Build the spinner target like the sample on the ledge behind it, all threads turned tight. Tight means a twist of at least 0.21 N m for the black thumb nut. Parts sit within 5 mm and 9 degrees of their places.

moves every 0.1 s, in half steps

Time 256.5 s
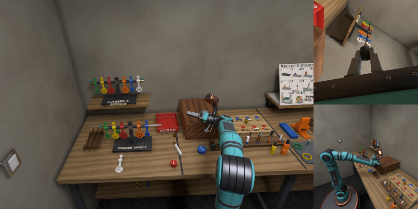C531 R538680517410490543478427436018

R388498474480518531500
R394516477480516531500
R399532480480516531500
R409546482480514529500
R417556486480512529500
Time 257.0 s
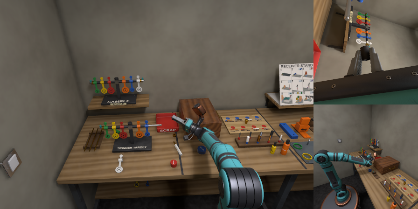C531 R515686513421476556491414450018

R431556489482510525500
R444550491486508520500
R458538492489506515500
R471526494492504510500
R482516495495502507500
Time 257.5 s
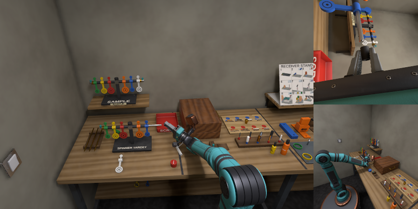C531 R504695512427472563500409459018

hold
hold
hold
R496496498
R490498498500500497500
R480498499
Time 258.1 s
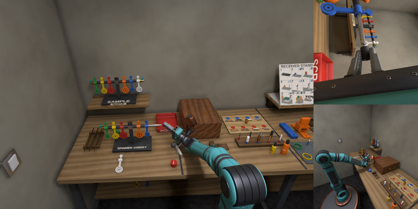C531 R502696512428472563501409460018

R473498497
R463498498
R456498496
R456498496
R459496496
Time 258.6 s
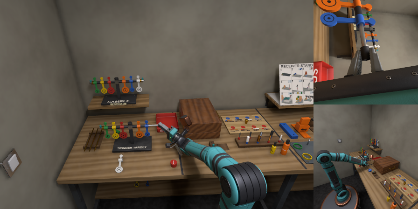C531 R493697512428472563500409460018

R470496497
R480498496
R492498497
hold
hold
hold
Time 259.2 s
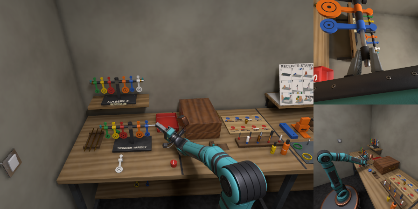C531 R490697512428472563500408460018

R500498497500502500514
hold
hold
hold
R502498496
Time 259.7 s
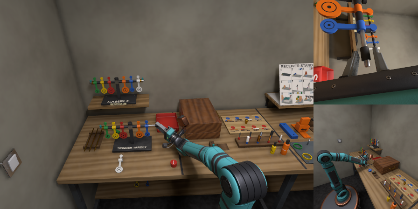C531 R490697512428472564500408460032

R505502488
R508506476
R513512464500498500500
R517518453497498497500
R517526444495496491500
